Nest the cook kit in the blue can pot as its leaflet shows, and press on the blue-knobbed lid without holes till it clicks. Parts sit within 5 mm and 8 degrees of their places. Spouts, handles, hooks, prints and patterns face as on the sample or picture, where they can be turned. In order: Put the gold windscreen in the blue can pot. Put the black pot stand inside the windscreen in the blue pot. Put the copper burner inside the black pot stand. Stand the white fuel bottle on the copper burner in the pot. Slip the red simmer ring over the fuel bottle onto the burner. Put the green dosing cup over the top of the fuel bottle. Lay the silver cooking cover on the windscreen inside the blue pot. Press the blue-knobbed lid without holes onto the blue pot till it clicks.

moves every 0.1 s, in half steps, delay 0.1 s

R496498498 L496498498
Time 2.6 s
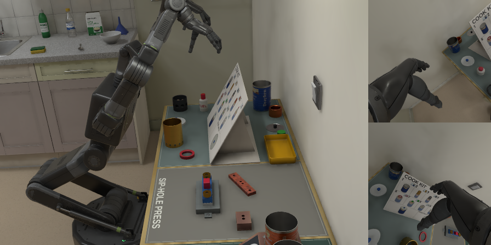C527 R508647702500600500599500485096t515488623i521606624m504606625r487607622l472604602e441654672 L502649806500600500401500515096t515512623i521394624m504394625r487393622l472396602e453662851

R498500499 L498498499
hold
Re501498494 L498500499e500498504
Le499494508
R496498498e498490486 Le497492512
Re498492484 Le498492510
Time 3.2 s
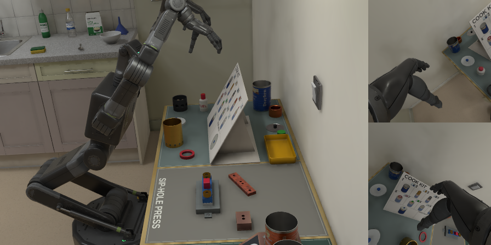C527 R508647702500600500599500485096t515488623i521606624m504606625r487607622l472604602e441654671 L502649806500600500401500515096t515512623i521394624m504394625r487393622l472396602e453662852

Re498490484 L499500497e497490512
R501502498e497486483 Le493488515
Re495484482 Le493484516
Re494482480 Le492484518
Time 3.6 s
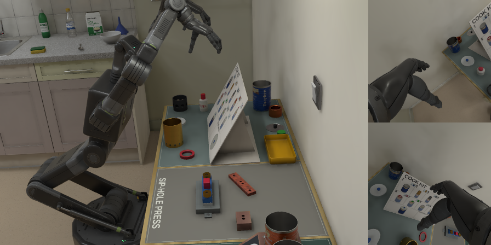C527 R508647702500600500599500485096t515488623i521606624m504606625r487607622l472604602e440651668 L502650806500600500401500515096t515512623i521394624m504394625r487393622l472396602e452660854

Re493480481 Le492482518
Re493478481 Le489480519
Re493478481 L501500498e487478518
Re491476481 Le487476520
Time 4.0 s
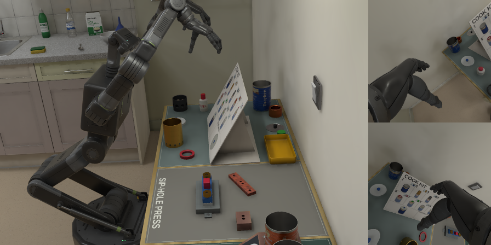C527 R508647702500600500599500485096t515488623i521606624m504606625r487607622l472604602e438647664 L502649806500600500401500515096t515512623i521394624m504394625r487393622l472396602e450656858

Re489474480 Le487476520
Re489472482 Le485474519
Re489472482 Le486474518
Re490472484 Le486472518
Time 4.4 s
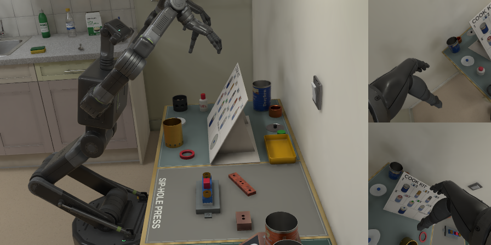C527 R508647702500600500599500485096t515488623i521606624m504606625r487607622l472604602e436641660 L502650806500600500401500515096t515512623i521394624m504394625r487393622l472396602e447651862

Re490472484 Le486472518
Re490470484 Le484472517
Re489470486 L496498498e484470515
R496498498e491472487 Le484472515
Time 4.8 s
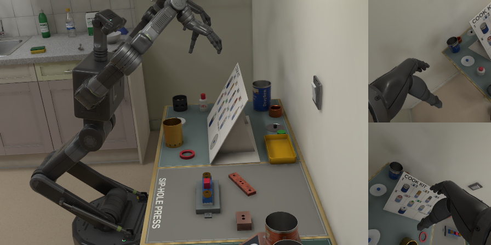C527 R508647702500600500599500485096t515488623i521606624m504606625r487607622l472604602e434635657 L502650806500600500401500515096t515512623i521394624m504394625r487393622l472396602e444645866

Re492472488 Le487472514
Re492470490 Le487470514
Re492468490 Le485470513
Re492470490 Le486470511
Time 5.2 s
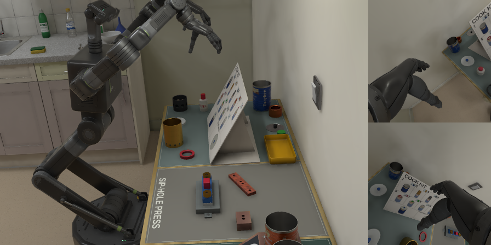C527 R508647702500600500599500485096t515488623i521606624m504606625r487607622l472604602e432630655 L502650806500600500401500515096t515512623i521394624m504394625r487393622l472396602e441639868

Re493472490 Le489472510
Re493472490 Le489472510
Re493472490 Le489470510
R496498498e495472491 Le489470510
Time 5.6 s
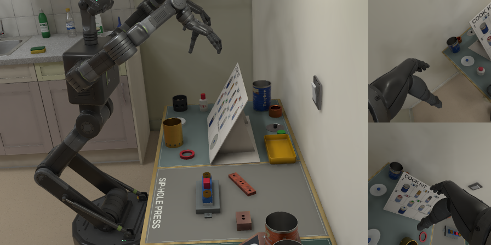C527 R508647702500600500599500485096t515488623i521606624m504606625r487607622l472604602e430624653 L502650806500600500401500515096t515512623i521394624m504394625r487393622l472396602e438633871

Re495470491 L496496500e491470511
Re495468491 Le491470511
Re495468491 Le491468509
Re497470492 Le492466507
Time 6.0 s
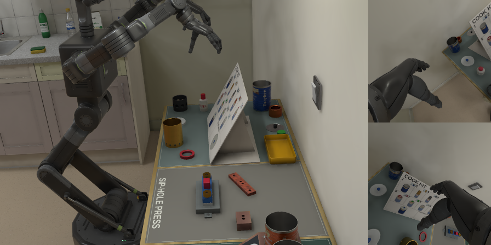C527 R508647702500600500599500485096t515488623i521606624m504606625r487607622l472604602e429618651 L502649806500600500401500515096t515512623i521394624m504394625r487393622l472396602e437627872

Re497470492 Le492468507
Re499472493 Le495470506
R496496498e498476495 Le496474505
Re500480496 L496496498e496478505
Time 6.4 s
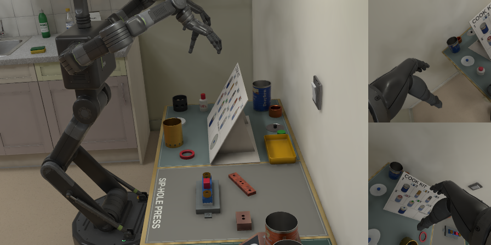C527 R508647702500600500599500485096t515488623i521606624m504606625r487607622l472604602e429612650 L502649806500600500401500515096t515512623i521394624m504394625r487393622l472396602e435621874

Re500482496 Le498482504
Re502482496 Le498482504
Re502486496 Le498484504
Re501488498 Le499486502
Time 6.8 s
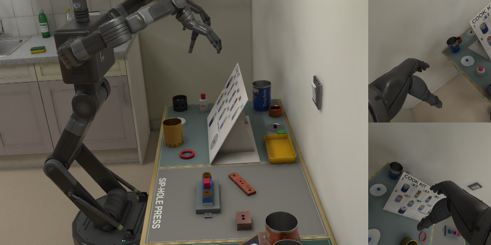C527 R508647702500600500599500485096t515488623i521606624m504606625r487607622l472604602e429608649 L502649806500600500401500515096t515512623i521394624m504394625r487393622l472396602e435617875

R498496499e501490498 Le499488502
Re501492498
hold
R496496498
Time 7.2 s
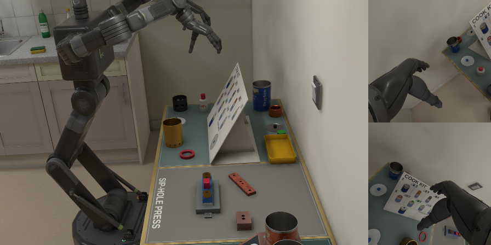C527 R508647702500600500599500485096t515488623i521606624m504606625r487607622l472604602e429606648 L502649806500600500401500515096t515512623i521394624m504394625r487393622l472396602e434614875

hold
hold
hold
hold
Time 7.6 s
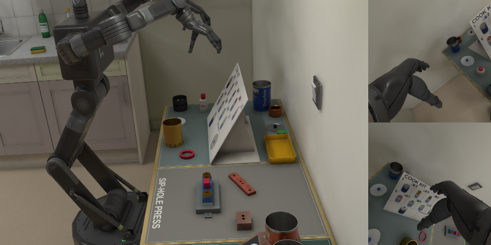C527 R508647702500600500599500485096t515488623i521606624m504606625r487607622l472604602e429606648 L502649806500600500401500515096t515512623i521394624m504394625r487393622l472396602e434614875

B500500498
B502498489
B505494473
B508491456
B509488444
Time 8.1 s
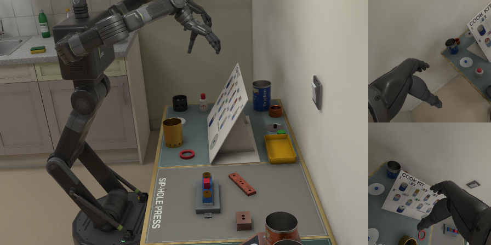C527 R507647697500600499598500482096t515488623i521606624m504606625r487607622l472604602e426606645 L504649802500600499402500518096t515512623i521394624m504394625r487393622l472396602e439614872

B511486435
L497496497 B511485431
B511486432
B510487438
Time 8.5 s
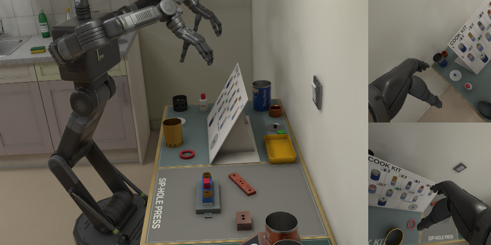C527 R499647671500600500594500466096t515488623i521606624m504606625r487607622l472604602e408606632 L513649774500600500406500534096t515512623i521394624m504394625r487393622l472396602e463614852

B509489447
B506492461
B504495477
hold
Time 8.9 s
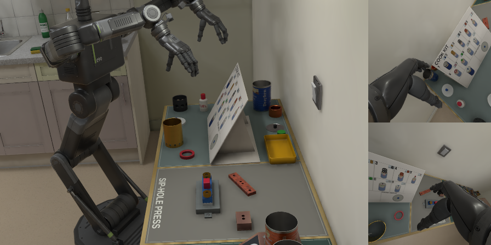C527 R484647643500600500586500449096t515488623i521606624m504606625r487607622l472604602e390606623 L517649742500600500414500551096t515512623i521394624m504394625r487393622l472396602e480614832

hold
hold
hold
hold
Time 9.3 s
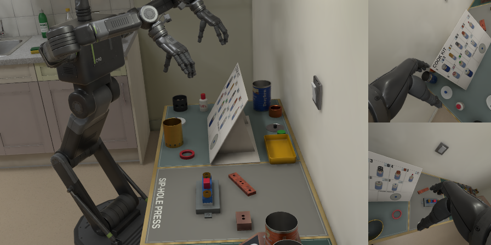C527 R483647642500600500585500448096t515488623i521606624m504606625r487607622l472604602e389606623 L517649740500600500414500552096t515512623i521394624m504394625r487393622l472396602e482614830

hold
hold
hold
hold
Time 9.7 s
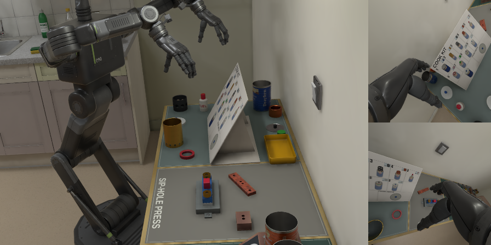C527 R483647642499600500585500448096t515488623i521606624m504606625r487607622l472604602e389606623 L517649740500600500414500552096t515512623i521394624m504394625r487393622l472396602e482614830

hold
hold
hold
Li501500500r500505501
Lm501500500r500528499l501515506
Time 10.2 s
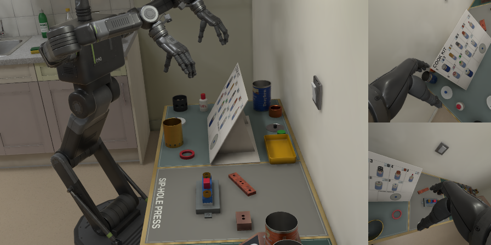C527 R483647642500600500585500448096t515488623i521606624m504606625r487607622l472604602e389606623 L517649740500600500414500552096t515512623i521394624m504394625r487393622l472396602e482614830

Li502500500m502500500r501560478l505546502
Lr502558452l507563477
Lr504533448l506546454
Lr502507467l503517460
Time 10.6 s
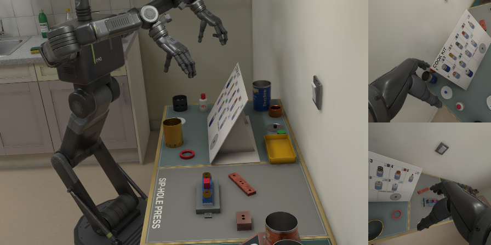C527 R483647642500600500585500448096t515488623i521606624m504606625r487607622l472604602e389606623 L517649740500600500414500552096t515512623i523395624m506394625r490458587l477455593e482614830

Ll501500479
hold
R494500495 L495500496t500496501i500505501m500504500l501500497
R487504485 L488506488t500495501m500505500
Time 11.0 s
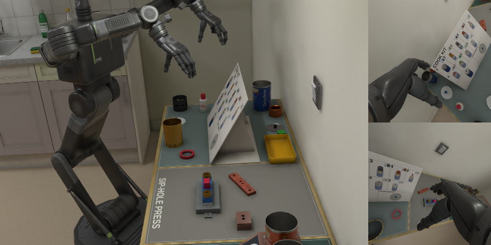C527 R483647642500600500585500448096t515488623i521606624m504606625r487607622l472604602e389606623 L517649740500600500414500552096t515512623i523395624m506394625r490460566l479461561e482614830

R475508467 L477514474l500500499
R459514444 L461524454
R447520423 L451532438
R439524411 L441538425
